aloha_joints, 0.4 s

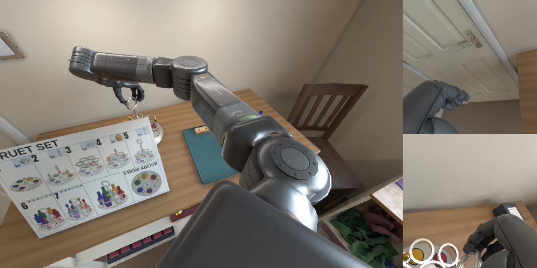R joints 92 31 -88 62 54 -105 107, 612 -336 210, 0 0 -100, 15 -99 0, 31, tips 20 28 123, 21 70 125, 4 77 125, -13 72 121, -28 74 109. L joints 97 29 -45 78 56 -109 33, 567 210 458, 0 0 -100, -100 0 0, 96, tips 15 12 123, 21 -106 124, 4 -106 125, -13 -107 122, -28 -104 102. Torso joints 310. Base. Head -54 46. Camera 56 -66 601, 38 -56 -73, -81 -59 3
[1.701, 0.504, -0.793, 1.364, 0.978, -1.898, 0.571, 1.00, 0.015, 0.012, 0.123, 0.021, -0.106, 0.124, 0.004, -0.106, 0.125, -0.013, -0.107, 0.122, -0.028, -0.104, 0.102, 1.614, 0.538, -1.539, 1.083, 0.949, -1.839, 1.869, 0.32, 0.020, 0.028, 0.123, 0.021, 0.070, 0.125, 0.004, 0.077, 0.125, -0.013, 0.072, 0.121, -0.028, 0.074, 0.109, 0.310, 0.000, 0.000, 0.000, -0.943, 0.807]

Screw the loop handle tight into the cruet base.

[1.701, 0.504, -0.793, 1.366, 0.979, -1.899, 0.572, 1.00, 0.015, 0.012, 0.123, 0.021, -0.106, 0.124, 0.004, -0.106, 0.125, -0.013, -0.107, 0.122, -0.028, -0.104, 0.102, 1.610, 0.497, -1.529, 1.006, 0.951, -1.877, 1.920, 0.65, 0.015, 0.006, 0.125, 0.021, 0.088, 0.125, 0.004, 0.088, 0.125, -0.013, 0.087, 0.122, -0.028, 0.089, 0.109, 0.310, 0.000, 0.000, 0.000, -0.943, 0.807]
